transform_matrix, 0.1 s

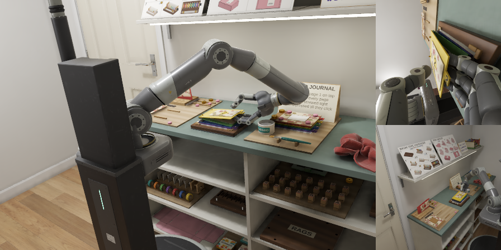R 529 -170 904, -18 92 -34, 4 -33 -94, 29, tips 0 -27 176, 30 21 176, 0 25 178, -30 23 177. Base. Camera -722 -909 1435, 71 60 -37, 61 -79 -11
matrix: 0.983 0.039 -0.181 0.529 0.184 -0.334 0.925 -0.170 -0.024 -0.942 -0.335 0.904; gripper: 0.029; thumb: 0.000 -0.027 0.176; index: 0.030 0.021 0.176; middle: 0.000 0.025 0.178; ring: -0.030 0.023 0.177
base: 0.000 0.000 0.000

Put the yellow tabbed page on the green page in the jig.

matrix: 0.982 0.032 -0.184 0.527 0.183 -0.359 0.915 -0.168 -0.036 -0.933 -0.358 0.901; gripper: 0.028; index: 0.030 0.036 0.179; middle: 0.000 0.024 0.178; ring: -0.030 0.030 0.179
